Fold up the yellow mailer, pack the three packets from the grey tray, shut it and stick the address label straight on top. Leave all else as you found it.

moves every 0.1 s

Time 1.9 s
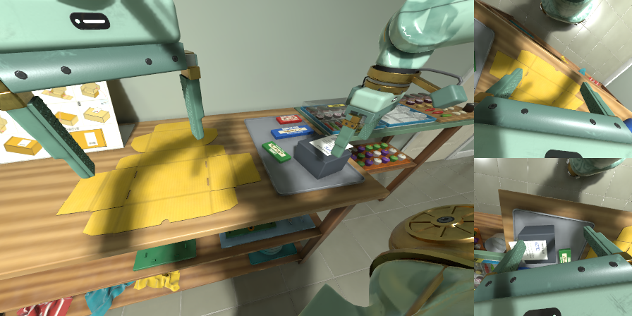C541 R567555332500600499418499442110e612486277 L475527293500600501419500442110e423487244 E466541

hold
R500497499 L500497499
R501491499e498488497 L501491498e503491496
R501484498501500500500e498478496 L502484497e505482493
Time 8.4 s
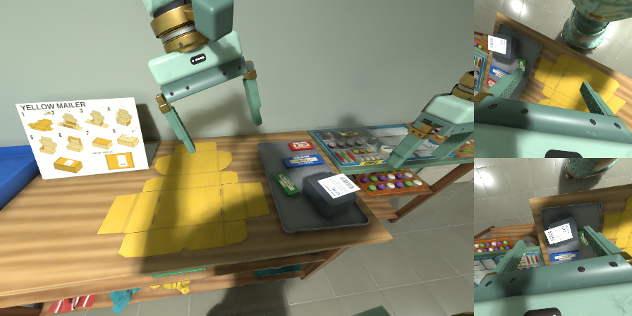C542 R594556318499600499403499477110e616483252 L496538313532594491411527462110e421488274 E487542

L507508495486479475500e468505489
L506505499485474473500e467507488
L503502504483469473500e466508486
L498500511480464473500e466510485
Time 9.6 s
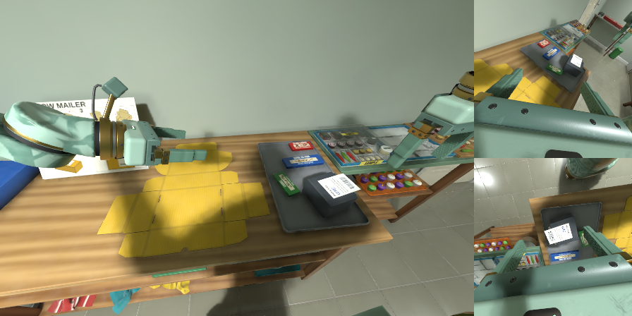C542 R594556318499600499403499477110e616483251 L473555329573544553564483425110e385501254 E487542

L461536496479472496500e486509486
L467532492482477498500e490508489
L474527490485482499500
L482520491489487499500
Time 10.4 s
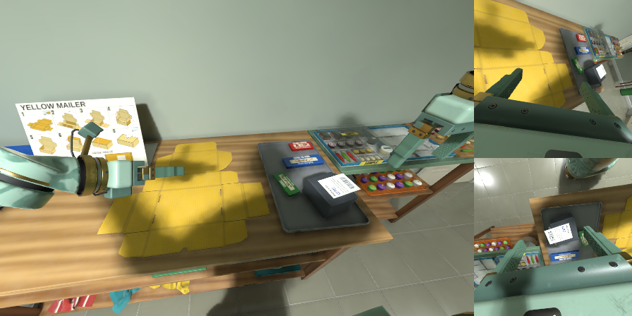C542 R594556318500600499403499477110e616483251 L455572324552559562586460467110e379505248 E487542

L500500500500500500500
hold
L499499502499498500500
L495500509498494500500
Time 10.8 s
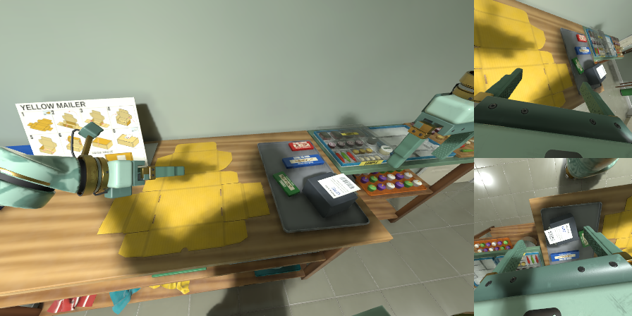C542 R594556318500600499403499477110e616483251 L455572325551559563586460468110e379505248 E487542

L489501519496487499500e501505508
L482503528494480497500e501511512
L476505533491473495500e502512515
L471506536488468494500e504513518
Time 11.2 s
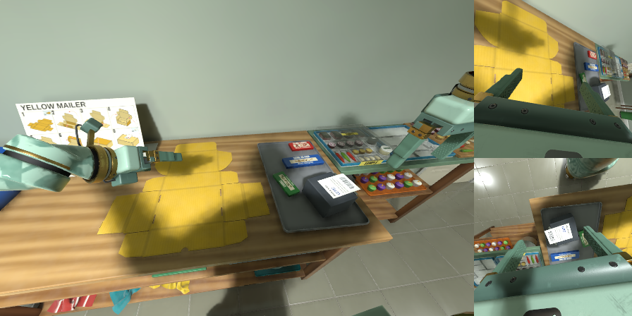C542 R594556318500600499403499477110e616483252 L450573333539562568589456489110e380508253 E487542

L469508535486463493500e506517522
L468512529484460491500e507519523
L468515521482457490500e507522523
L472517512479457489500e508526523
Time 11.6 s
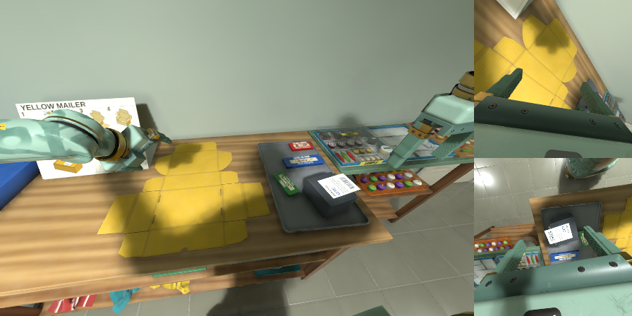C542 R594556318500600499403499477110e616483251 L435578347507576565569450552110e383516262 E487542

L478520501477459489500e509529523
L484520492476462489500e509528520
L490518486476467490500e509527517
L494516482477471491500e509526515
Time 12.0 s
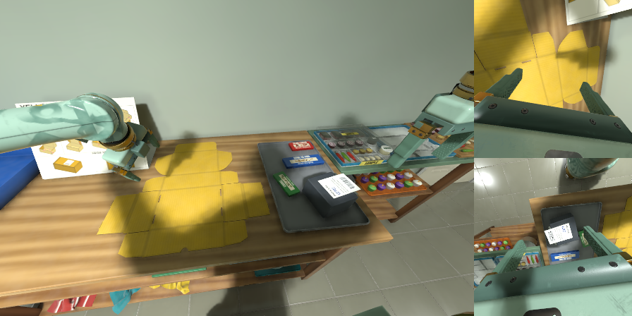C542 R594556318500600499403499477110e616483251 L428586345493594534520467592110e386528270 E487543

L498514481478477492500e508524512
L500511482481482493500e507522510
L501508486485486495500e506518507
L501505489489491497500e505513505
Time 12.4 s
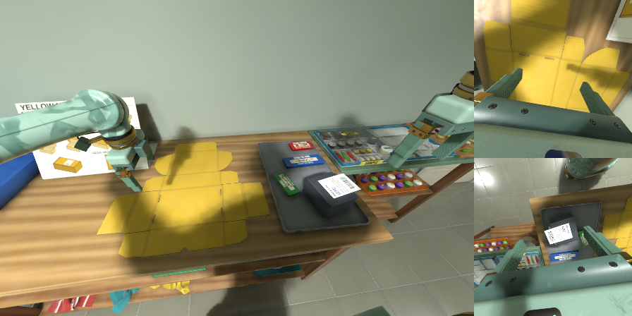C542 R594556318500600499403499477110e616483251 L427591338498600506490494599110e389537274 E487543

L501502493493495498500e503507503
L500501496
hold
hold
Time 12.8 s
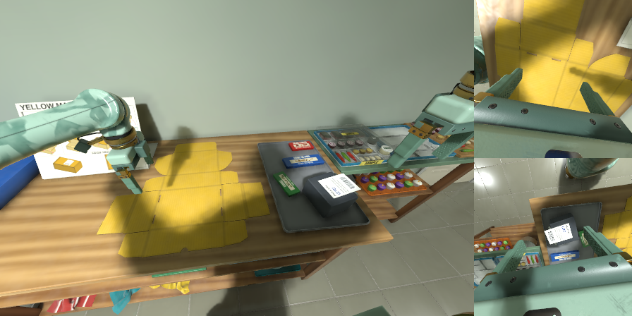C542 R594556318500600499403499477110e616483251 L428592336500600500485500599110e389538275 E487542

hold
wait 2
R500500501
R499500503502499498500
R497500507504498496500
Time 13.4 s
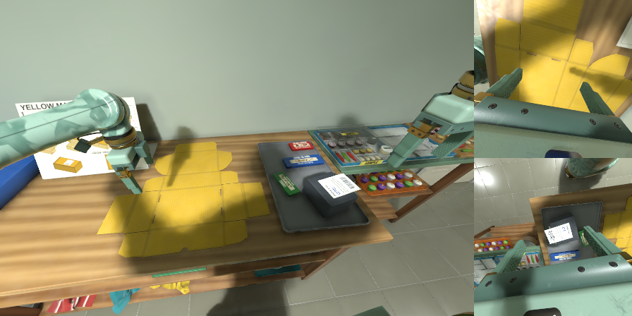C542 R594556318500600499403500477110e616483252 L428592336500600500485500599110e389538275 E487542

R495500512505498494500e500500508
R493500518508497492500e501501512
R489500524511495491500e500501514
R484498528514494491500e499501516
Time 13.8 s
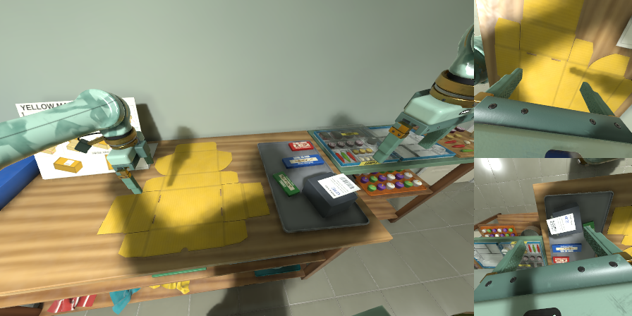C542 R591556326511599511405514472110e615483256 L427592336500600500485500599110e389538275 E487542

R477496532517492492500e499502518
R469492536520490494500e499503519
R461489538523488497500e499505520
R457487537525488500500e500506519
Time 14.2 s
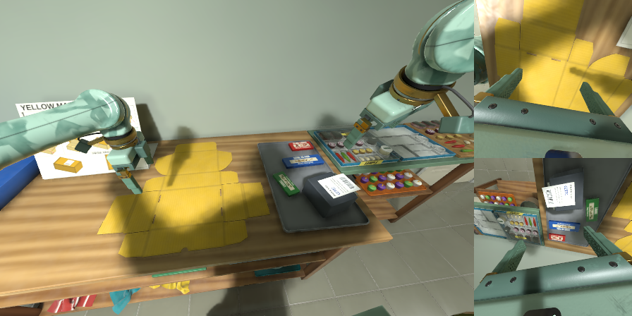C542 R579554340516591539411531466110e614483265 L428592336500600500485500599110e389538275 E487542

R457487535525487504500e502507516
R463489532524487508500e504508511
R472493528521488510500e506509506
R479498523518487511500e508509502
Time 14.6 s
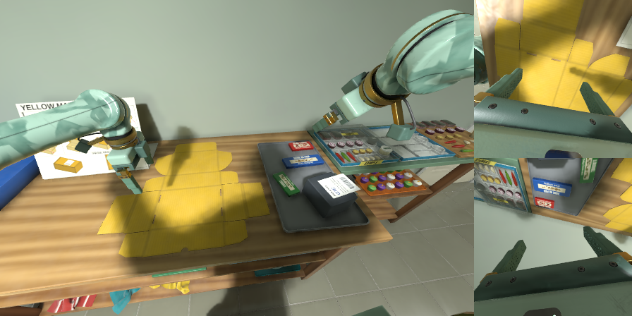C542 R564550354500573568414535463110e614486270 L428592336500600500485500599110e389538275 E487542

R482502517515485510500e509509500
R481505509512483510500e509509499
R479509500509481509500e508509499
R478513492505479508500e508508499
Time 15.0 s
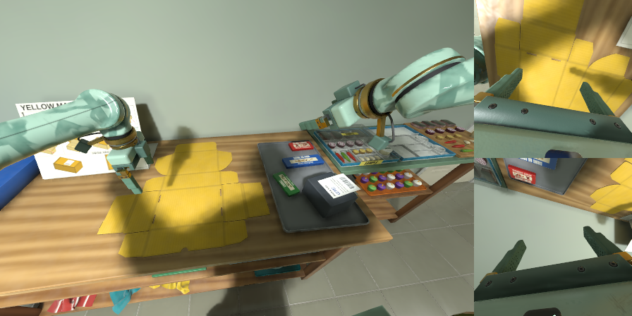C542 R555552358473559576420530449110e617489270 L427592336500600500485500599110e389538275 E487542

R478517485502478507500e507508499
R481520478499478506500e507508499
R483523471496479505500e506507498
R487524467494480503500e505506498
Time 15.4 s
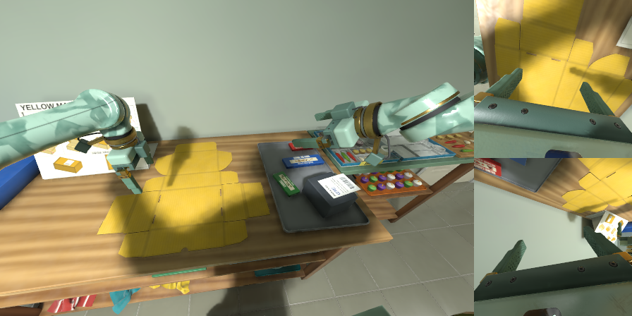C542 R547560350446556563437523426110e620492270 L427592336500600500485500599110e389538275 E487542

R490526464493480501500e505505499
R493525464492482500500e504504499
R497524463491484500500
R499521465491485499500
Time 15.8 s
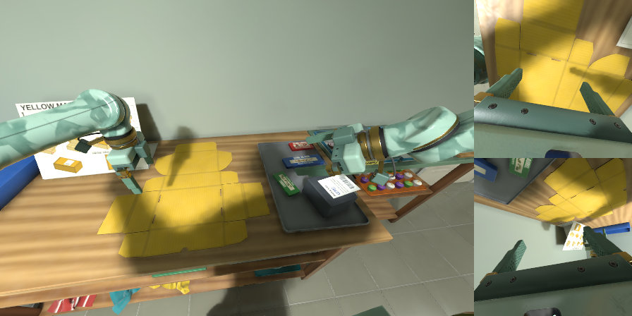C542 R544570335432561541458513410110e622495269 L428592336500600500485500599110e389538275 E487542

R501518469492487498500e501502500
R502515474493490498500e502502500
R502512480494493498500e502502500
R502508486496495499500
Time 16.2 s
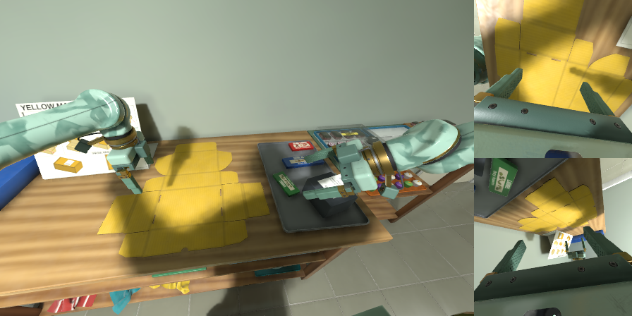C542 R545577324428566524472504404110e623496269 L427592336500600500485500599110e389538275 E487542

R501504492498497499500
hold
R500499499
hold
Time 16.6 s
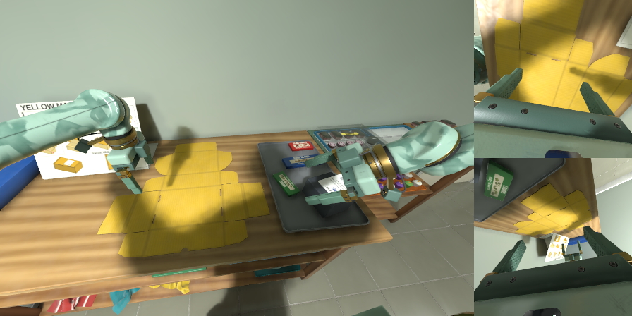C542 R545578321428567521475502403110e623496269 L428592336500600500485500599110e389538275 E487542

hold
hold
R500499499501499501500
R499498498502497502500
R499497497503495503500
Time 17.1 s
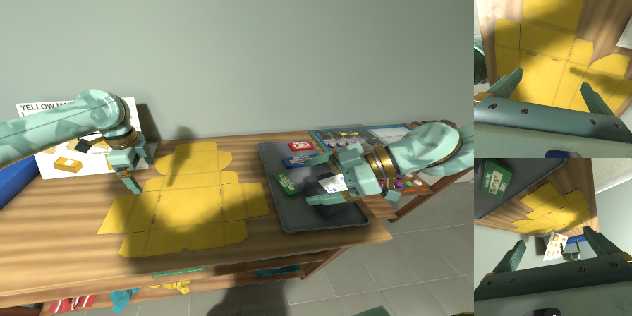C542 R545578321426565520477504403110e624497269 L428592336500600500485500599110e389538275 E487542

R497496496505493504500
R495495494508490506500
R493495492510488507500e519532492
R491495490511485509500e520539493
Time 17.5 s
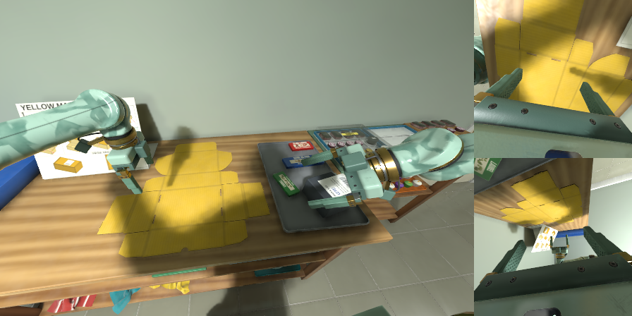C542 R542576319418556515491514401110e630506266 L427592336500600500485500599110e389539275 E487542

R487496487513482509500e518544496
R482497485516479510500e515549501
R477498483518476510500e511554508
R473499479520473510500e505556515
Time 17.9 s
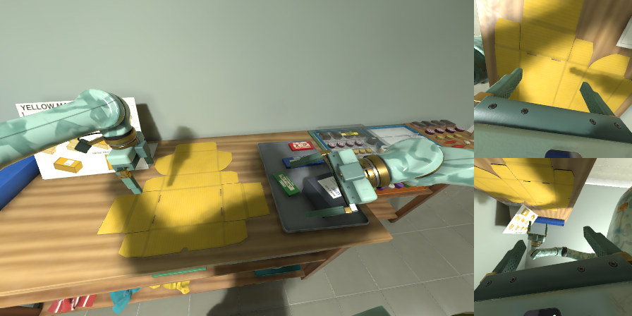C542 R534575312409541498519538409110e636526267 L427592336500600500485500599110e389539275 E487542

R469501476523470510500
R465502475525467510500e491556531 L500500500
R462504473527465509500e482553539
R461505471529464507500e472544546
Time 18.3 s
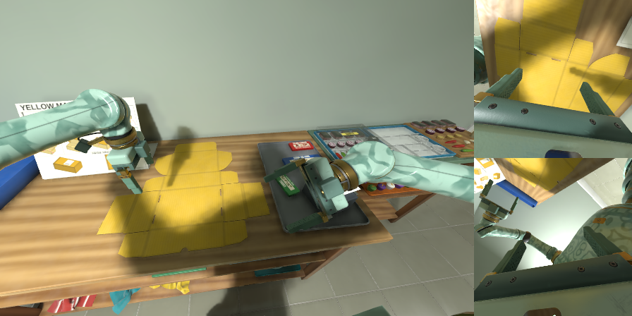C542 R520576300412534467547570447110e632549279 L428592336500600500485500599110e389538275 E487543

R462507470531462506500e464535551
R464509471533461504500e457524554
R467512474534461502500e450513555
R471514478535461501500e446501553
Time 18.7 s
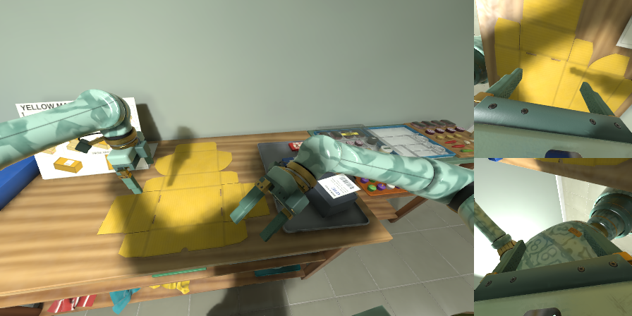C542 R506581289436551443553583515110e614560301 L428592336500600500485500599110e389538275 E487542

R475516482535461499500e443491549
R480516488534463497500e442482543
R483515494534466495500
R486514500533468494500
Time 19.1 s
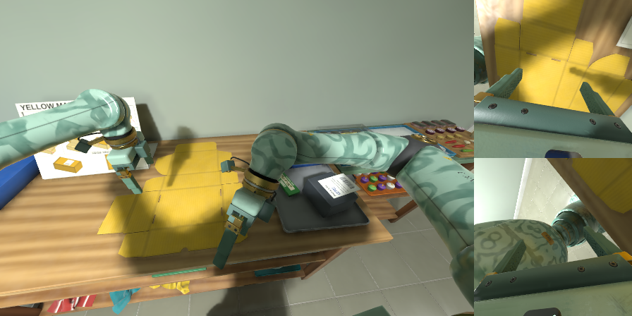C542 R498588284468581450530558575110e590554318 L428592336500600500485500599110e389538275 E487542

R489511505531471493500
R492509509528474492500e452467514
R494506511526477492500e457470509
R494504512523480493500e463472505
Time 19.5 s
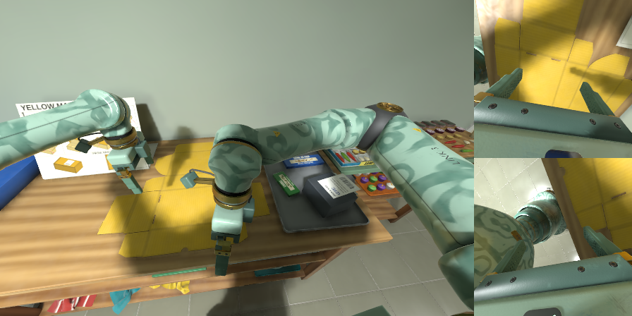C542 R494592289491597479501521598110e569540325 L428592336500600500485500599110e389538275 E487542

R495502511519485494500e470476502
R496500509515488495500e476480500
R498499507511492496500e483486499
R499499504507495497500
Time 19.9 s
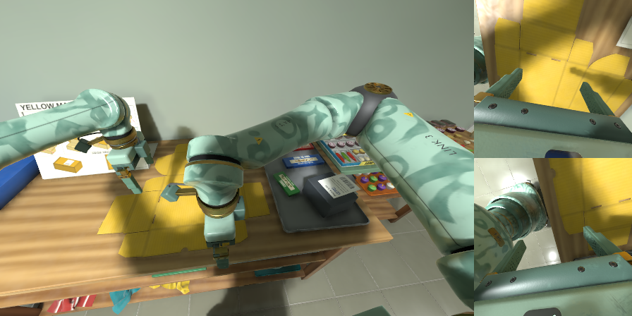C542 R493592293500600499486501599110e559532325 L428592336500600500485500599110e389538275 E487542

R500499502
hold
hold
hold
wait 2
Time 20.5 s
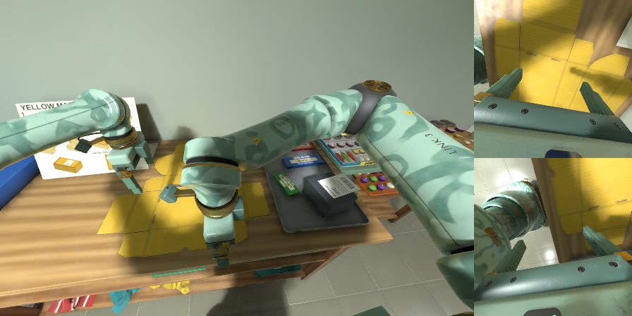C542 R493592293500600500485500599110e558530325 L428592336500600500485500599110e389538275 E487542

R500499498
hold
hold
hold
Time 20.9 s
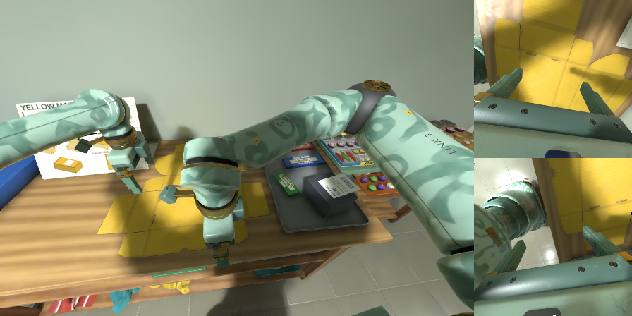C542 R493592293500600500485500599110e557530325 L428592336500600500485500599110e389538275 E487542

R484512498500501500473 L514515505496499494463
R467525495500502500460 L528530511492498487460
R458532495500502500460 L534539514491498484460
R458531495500502501460 L534538514491498484460
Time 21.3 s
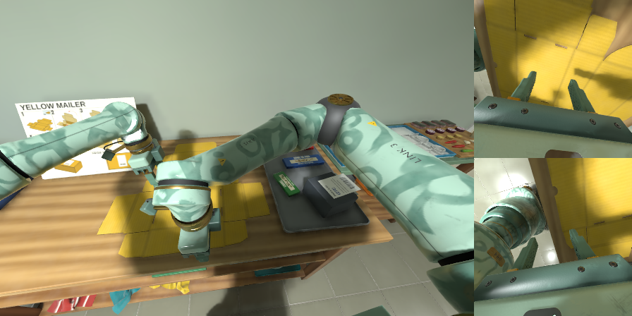C542 R480602291501600500488501599047e546536324 L438604341517598490484513598047e396546280 E487542

R458530493500503501466 L535537513491498484460
R458531493501503501468 L533535512492498485468
R458531494501502501500 L521522508496499490500
R461529495500502501500
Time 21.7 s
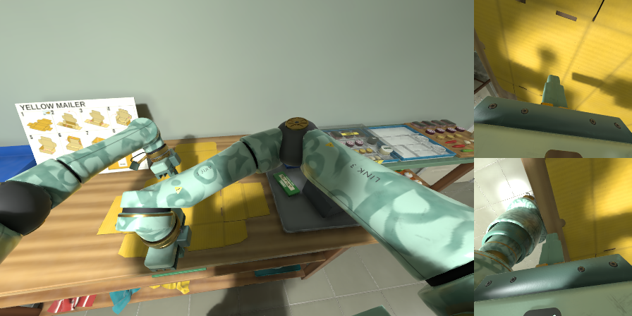C542 R463615288500600500491500600000e529545318 L449616345534592481486525596000e409556286 E487542

R475518496 L501500500
L500500499500500500500
R499500500
hold
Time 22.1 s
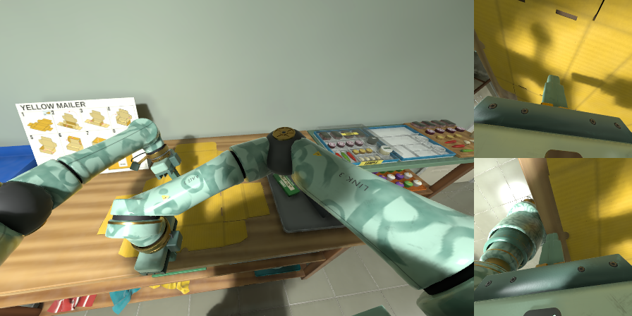C542 R458618287500600500492500600000e524548315 L448616345534592481486525596000e409557287 E487542

hold
hold
hold
L500498500
hold
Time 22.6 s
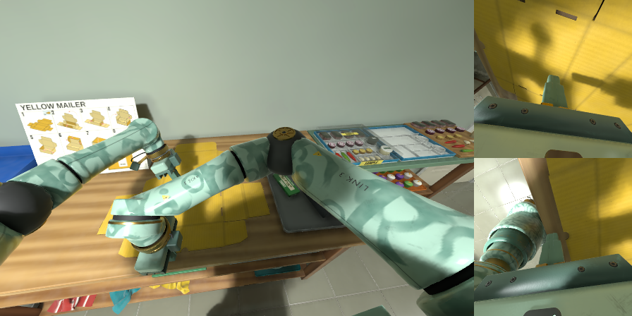C542 R458618287500600500492500600000e524548315 L448615345534592482486525596000e409557287 E487542

hold
hold
R501513501 L501513500
R502525503 L502524500500499500500
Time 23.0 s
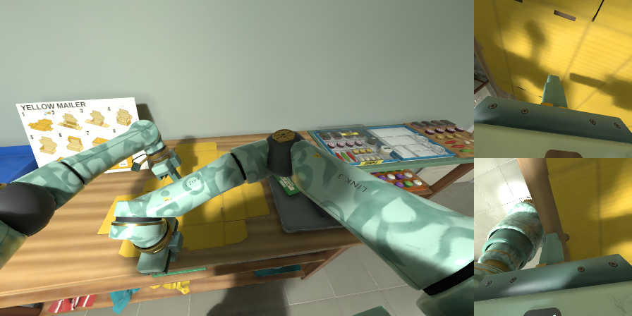C542 R458621288500600500492500600000e524549315 L449619346534592481486525596000e410557287 E487542

R502524502 L502523500
R501513501 L501513500
R500508499 L501509499
R500507499 L501507499
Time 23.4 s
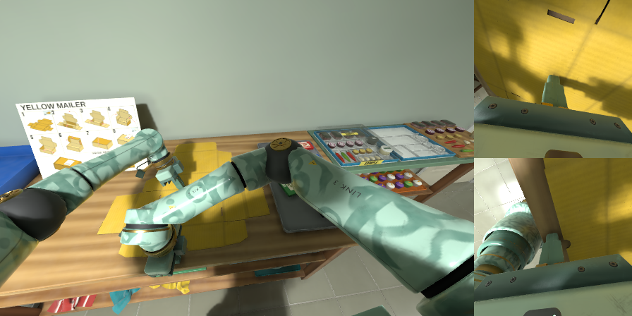C542 R459627288500600500492500600000e524554315 L449625346534592482485525596000e412561287 E487542

L500504500
L500503500
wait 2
R500502503 L500505499
R499500506 L500506499
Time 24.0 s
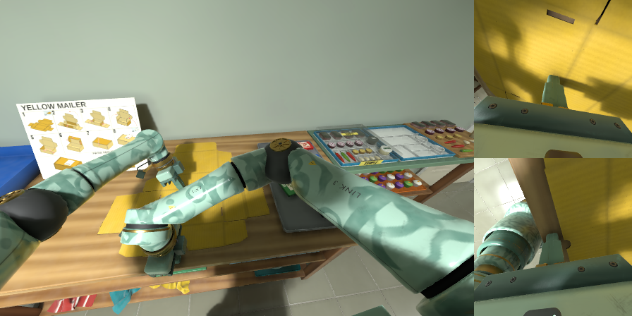C542 R458627289500600500492500600000e524554315 L449625346535592482485524596000e412562287 E487542

R499500509 L500507499
R499500508
R499500506
R499500505
